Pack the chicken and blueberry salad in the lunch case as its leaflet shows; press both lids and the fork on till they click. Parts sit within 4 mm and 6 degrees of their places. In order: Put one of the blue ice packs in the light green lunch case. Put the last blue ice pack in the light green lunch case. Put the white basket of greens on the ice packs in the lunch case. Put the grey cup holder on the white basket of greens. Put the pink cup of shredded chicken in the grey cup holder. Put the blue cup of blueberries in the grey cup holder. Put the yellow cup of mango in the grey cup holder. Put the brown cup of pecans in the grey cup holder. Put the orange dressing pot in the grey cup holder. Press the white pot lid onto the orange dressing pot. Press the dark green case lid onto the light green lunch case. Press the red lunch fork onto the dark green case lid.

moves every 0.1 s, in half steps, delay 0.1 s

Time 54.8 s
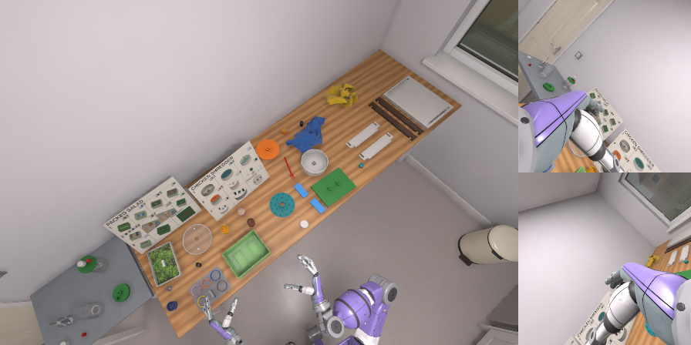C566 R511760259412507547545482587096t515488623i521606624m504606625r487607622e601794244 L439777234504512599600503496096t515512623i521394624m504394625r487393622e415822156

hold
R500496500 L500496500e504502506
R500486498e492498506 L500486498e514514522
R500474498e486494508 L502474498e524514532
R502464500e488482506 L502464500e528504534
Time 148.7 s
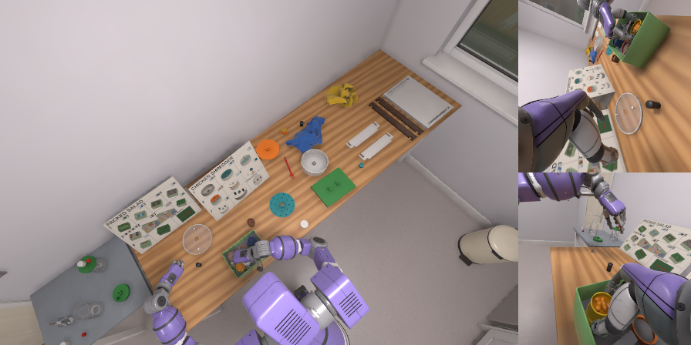C566 R446844268487593466401491513034t515513624i515580626m506544566r490541559e544832289 L368820266456581540433500426035t515487624i515419626m507456574r490460566e408808176

R500484502m500500505
R500466504500498502500r500499503
R500444508502494502500m500500502
R500424516504492502500r500500501
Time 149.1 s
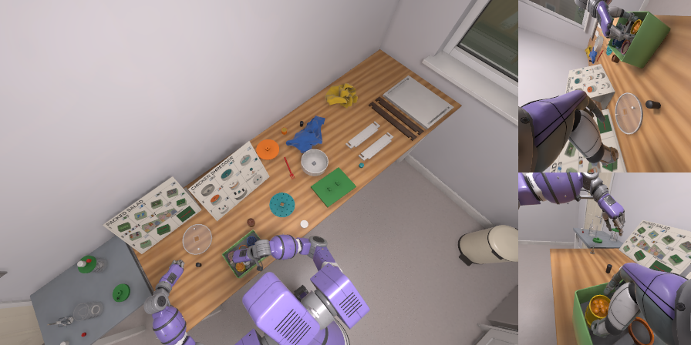C566 R446840269486593466401490512035t515513624i515580626m506544573r490540565e543831290 L368820266456581540433500426035t515487624i515419626m507456574r490460566e408808176

R500410526506490504500m500500501
R502410530510488504500
R504410540518486502500
R506416552526486498500
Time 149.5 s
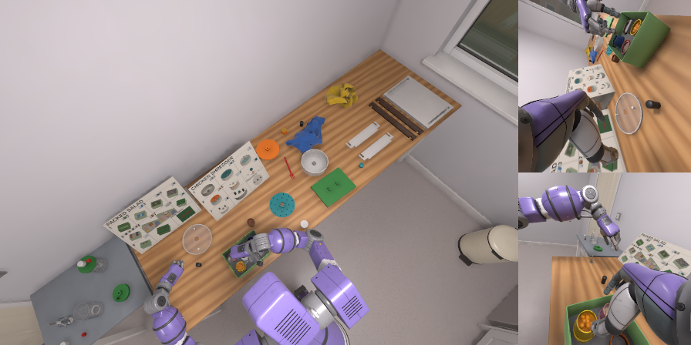C566 R446823274486594470401487505034t515513624i515580626m506544574r490540566e537823298 L368820266456581540433500426035t515487624i515419626m507456574r490460566e408808176

R509446570528490498500
R513478584526492498500
R515510590524494496500
R515534590524498496500
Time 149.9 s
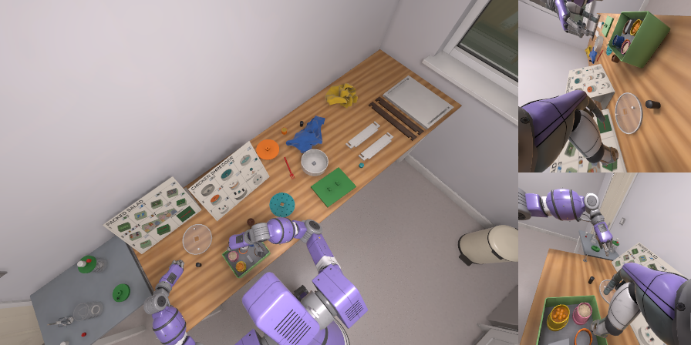C566 R448811288489599488401488494034t515513624i515580626m506544574r490540566e535811307 L368820266456581540433500426035t515487624i515419626m507456574r490460566e408808176

R513554580524500494500
R513564576526504492500
R513572568526508488500
R511574560526512486500
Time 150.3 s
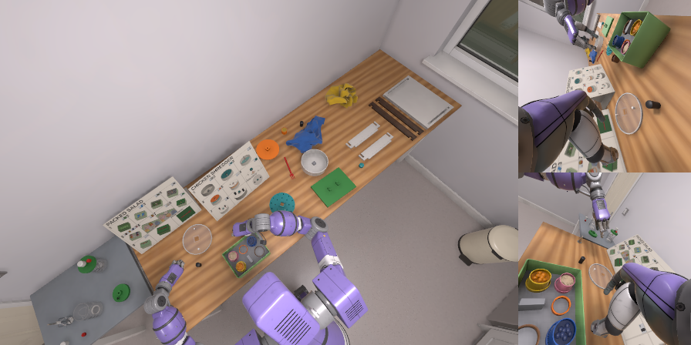C566 R451821307493600506401494492034t515513624i515580626m506544574r490540566e542811309 L368820266456581540433500426035t515487624i515419626m507456574r490460566e408808176

R510580554526514484500
R510582550526514482500
R510572542522510486500
R506556534518506490500
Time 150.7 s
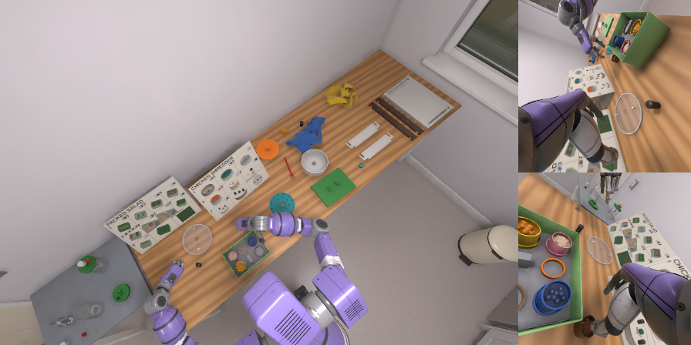C566 R454838320506597524400506501034t515513624i515580626m506544574r490540566e545813307 L368820266456581540433500426035t515487624i515419626m507456574r490460566e408808176

R506540526514504494500
R504528518510502496500
R502514510
hold
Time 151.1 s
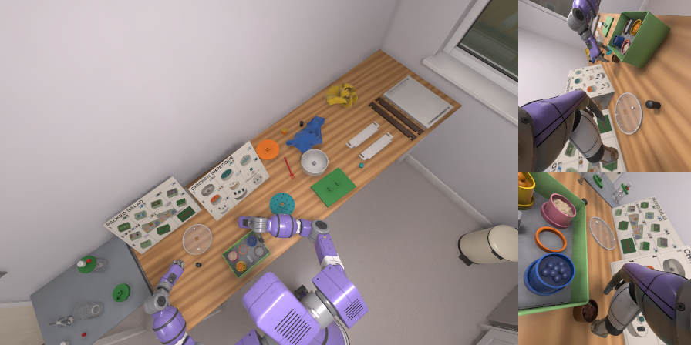C566 R455847326512593534401511505034t515513624i515580626m506544574r490540566e545815306 L368820266456581540433500426035t515487624i515419626m507456574r490460566e408808176

hold
hold
R502514500t500495500i500505500
R504528502498498500500
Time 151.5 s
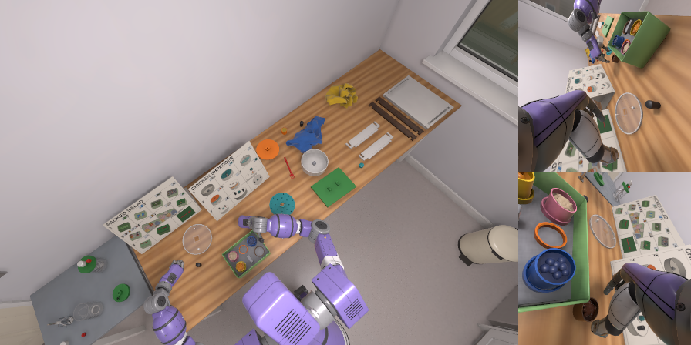C566 R455848327513593534401511505035t515513624i515581626m506544574r490540566e545815306 L368820266456581540433500426035t515487624i515419626m507456574r490460566e408808176

R506538502
R506540504
R504536504
R502526504
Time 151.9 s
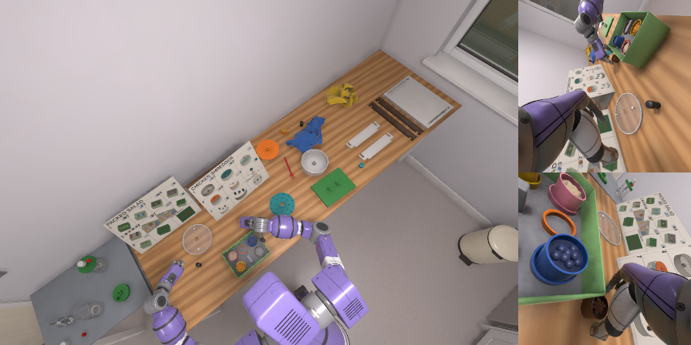C566 R457856328512593533401512505041t515508624i515585626m506544574r490540566e547817304 L368820266456581540433500426035t515487624i515419626m507456574r490460566e408808176

R500514500
hold
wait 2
Rt500506500i500496500
hold
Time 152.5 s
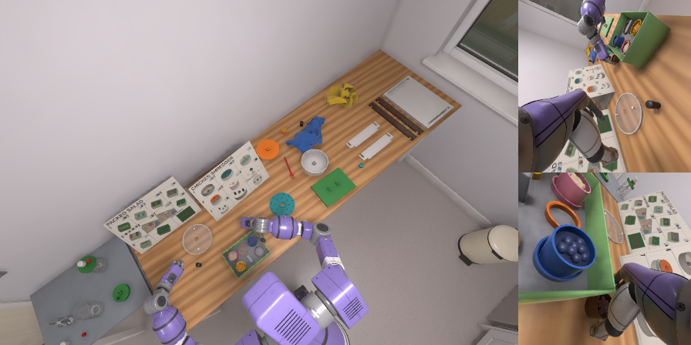C566 R457858328512593534401512504041t515508624i515585626m506544574r490540566e548818304 L368820266456581540433500426035t515487624i515419626m507456574r490460566e408808176

Ri500496500
Rt500504500i500496500
Rt500503500i500495500
Rt500503500i500495500
Rt500503500i499495500
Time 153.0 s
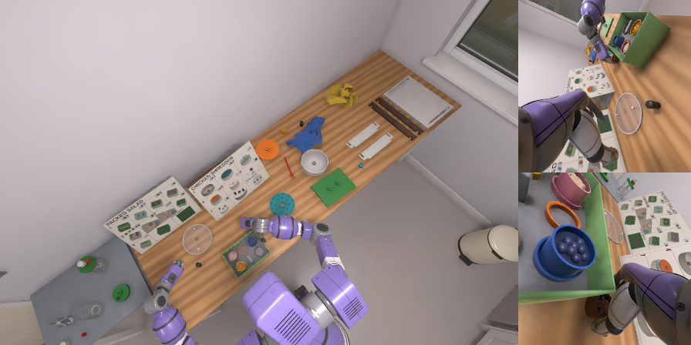C566 R457858328512593534401512504031t515515624i515579626m506544574r490540566e548818304 L368820266456581540433500426035t515487624i515419626m507456574r490460566e408808176

Rt500504500i499494500
Rt501500500i500499500
Rt500506499i501493499m500500499
Rt501513498i502487497m500500497r500500497
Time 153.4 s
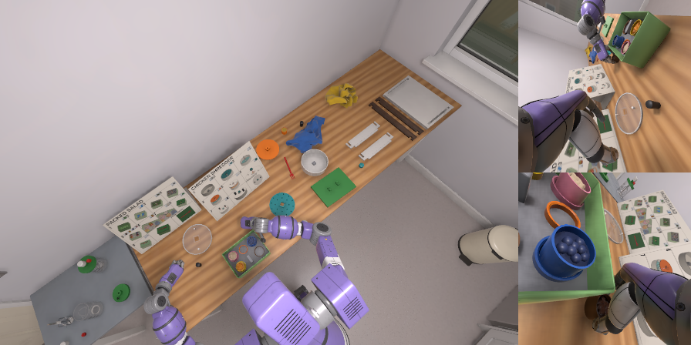C566 R457858328512593534401511504028t515517625i515575626m506544574r490540566e548818304 L368820266456581540433500426035t515487624i515419626m507456574r490460566e408808176

Rt501518497i502482496
R500492500m500500497r500500497
R500478500t501518496i502482496m500500497r500500497
R500458502m500500497
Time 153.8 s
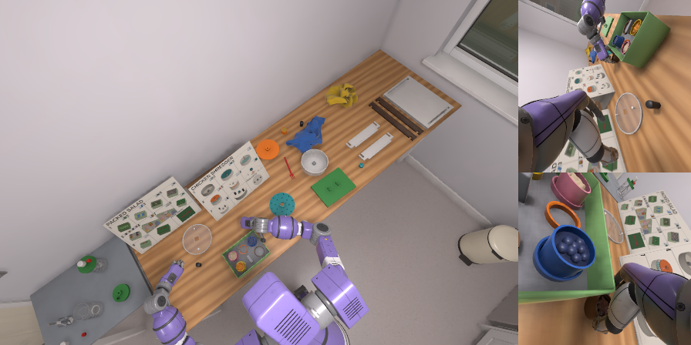C566 R457858328512593533401512504026t515518624i515573625m506544571r490540563e548818304 L368820266456581540433500426035t515487624i515419626m507456574r490460566e408808176

R500440500m500500497r500500497
R500424498500498500500
R500408494500496500500t501518497m500500497r500501497
R506412478500494500500
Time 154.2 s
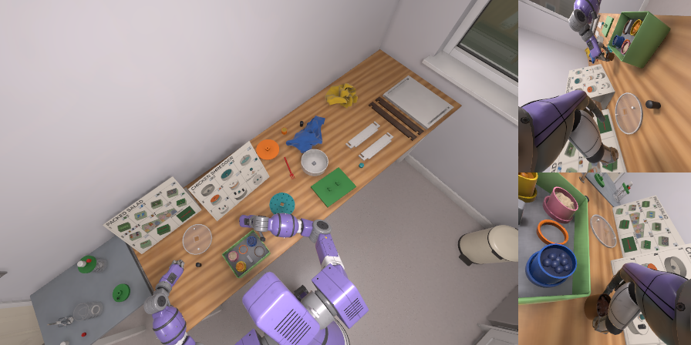C566 R457846328512593534401511504025t515518624i515573625m506544567r490540560e546814307 L368820266456581540433500426035t515487624i515419626m507456574r490460566e408808176

R512418456500492498500m500500497r500501498
R521442434500490498500
R525464418500490500500m500501498r500501499
R527490410498490500500
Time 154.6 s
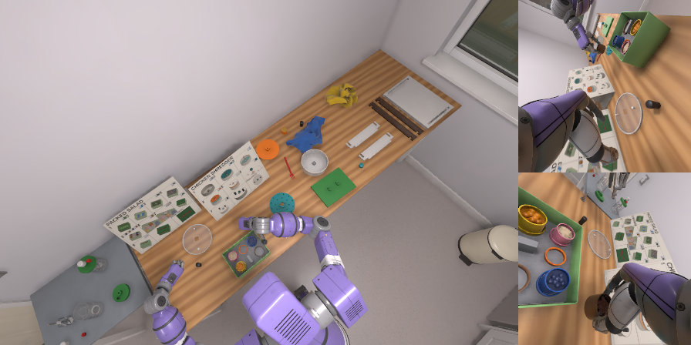C566 R459829319510593535401511498025t515518624i515573625m506544564r490541557e546809310 L368820266456581540433500426035t515487624i515419626m507456574r490460566e408808176

R529504406498490498500
R529510408500492498500r500501499
R525512414500492498500
R521510426500492498500
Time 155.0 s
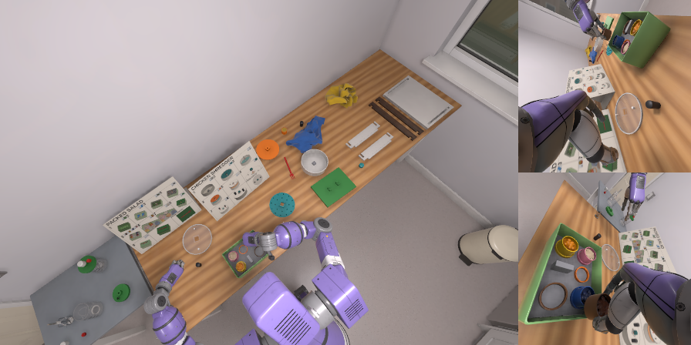C566 R465828300508593536401511491026t515518624i515573625m506545563r490542556e547813308 L368820266456581540433500426035t515487624i515419626m507456574r490460566e408808176

R516508442498494500500
R512504462e498504498
R506502484
hold
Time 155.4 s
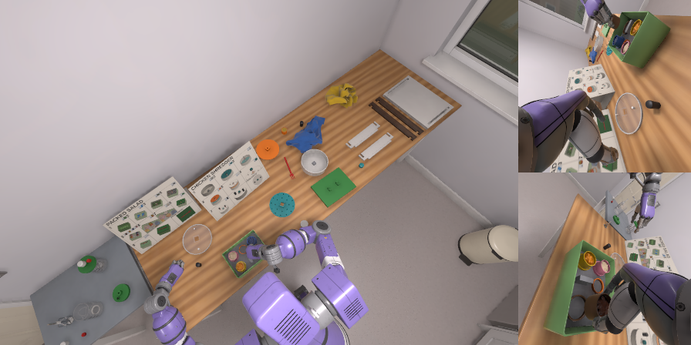C566 R469830287506593536401511487026t515518624i515573625m506545563r490543556e547816306 L368820266456581540433500426035t515487624i515419626m507456574r490460566e408808176

hold
hold
R500516500500498500500
R502534498500498502500
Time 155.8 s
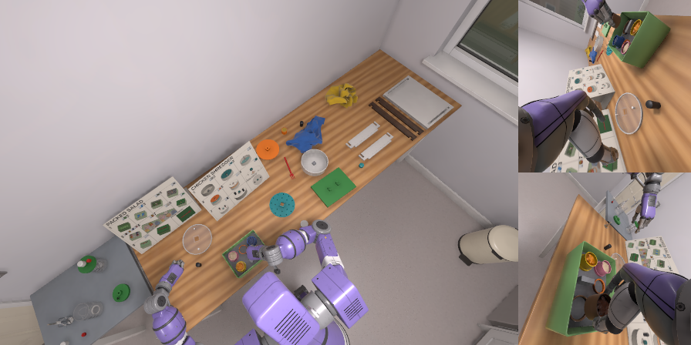C566 R469830287506593536402511487026t515518624i515573625m506545563r490543556e547815306 L368820266456581540433500426035t515487624i515419626m507456574r490460566e408808176

R504548500
R502550500
R500540500
R500528500
